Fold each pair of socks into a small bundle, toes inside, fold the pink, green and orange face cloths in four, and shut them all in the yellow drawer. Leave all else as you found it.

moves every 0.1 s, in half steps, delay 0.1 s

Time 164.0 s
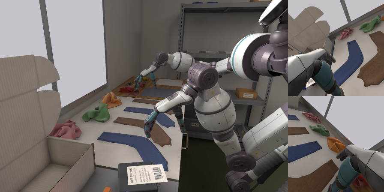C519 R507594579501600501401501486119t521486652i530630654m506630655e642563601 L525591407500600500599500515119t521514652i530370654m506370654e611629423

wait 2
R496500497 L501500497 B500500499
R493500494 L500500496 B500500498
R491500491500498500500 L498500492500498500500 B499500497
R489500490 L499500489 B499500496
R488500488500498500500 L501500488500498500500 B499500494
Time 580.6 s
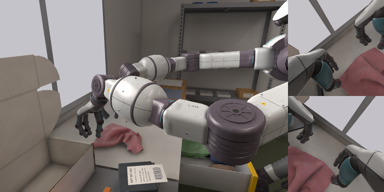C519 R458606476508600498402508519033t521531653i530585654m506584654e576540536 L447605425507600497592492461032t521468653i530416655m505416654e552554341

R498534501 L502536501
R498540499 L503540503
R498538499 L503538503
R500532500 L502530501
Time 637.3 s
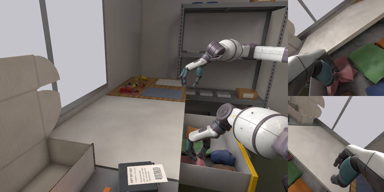C519 R574573525490600500401490505032t521532653i530584655m506584655e698527592 L566636429504600499596496473000t518449651i529430654m505430654e612559310

L493516504501500502500
L493516504501500504500
L492514502502500506500
L488512503502500506500
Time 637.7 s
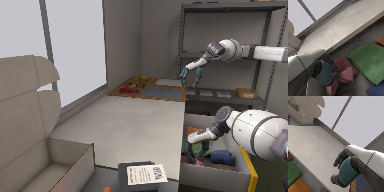C519 R574573525490600500401490505032t521532653i530584655m506584655e698527592 L565638429503600499596497473000t518449651i529430654m505430654e613561311

L488512503502500508500
L487510506502500508500
L487510506502500508500
L487506506502500508500
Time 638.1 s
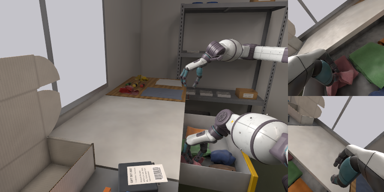C519 R574573525490600500401490505032t521532653i530584655m506584655e698527592 L562640430497600501596503473000t518449651i529430654m505430654e613563311

L490506503502500506500
hold
L496500499501500502500
hold
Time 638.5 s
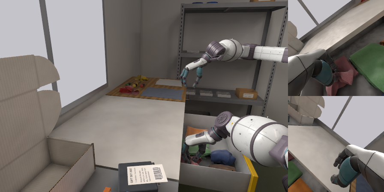C519 R574573525490600500401490505032t521532653i530584655m506584655e698527592 L561641431494600501596506473000t518449651i529430654m505430654e613564311

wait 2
L498500501t506481493i500515495m501507497
L500500500t504491497i500508497m501504498
L502500499t503506501i500498500m500497500
L504502499t503506501m500499500
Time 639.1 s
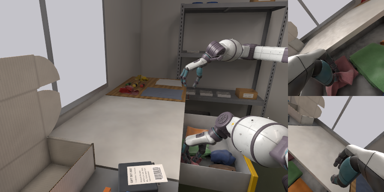C519 R574573525490600500401490505032t521532653i530584655m506584655e698527592 L561641431494600502596507473003t520452652i530429654m506429654e614564311

L504502499500500500500t503510501i500495500m500495500
L504502499t502506501i500497500m500497500
L504502499t501507501i500495500m500495500
L504502499t500502500i500498500m500498500
